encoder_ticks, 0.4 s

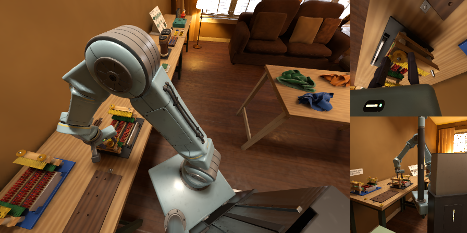R joints -36 25 18 115 -24 49 38, 343 340 942, 0 0 -100, -17 99 0, 41. Torso joints 486. Camera 4 150 1463, 52 -28 -81, -47 -88 0
1636,2332,2252,3352,1774,2608,2483,41,486

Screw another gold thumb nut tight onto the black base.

1748,2333,2400,3389,1683,2605,1963,41,486
